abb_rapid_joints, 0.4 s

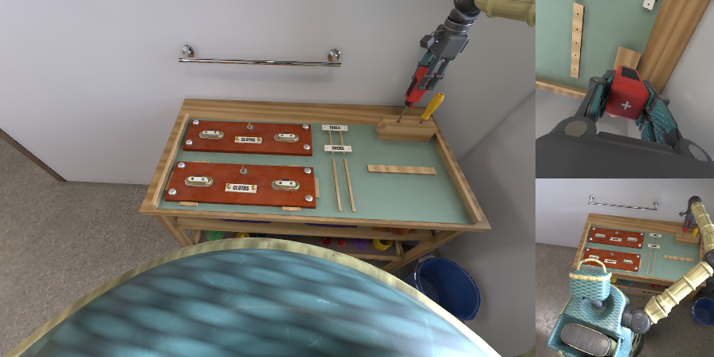R joints 114 36 55 72 -65 -79 -73, 913 -326 256, -1 0 -100, 99 17 -1, 42. Torso joints 662. Base. Camera 121 15 699, 55 13 -82, 22 -97 0
MoveAbsJ [114.5,36.3,54.6,71.5,-64.6,-78.7,-73.1], vmax, fine, tool0;
g_MoveTo 41.6;
Set_torso [661.7];
Set_base [0.0,0.0,0.0];

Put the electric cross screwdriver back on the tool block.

MoveAbsJ [112.2,36.5,54.3,72.2,-65.7,-76.3,-72.5], vmax, fine, tool0;
g_MoveTo 31.6;
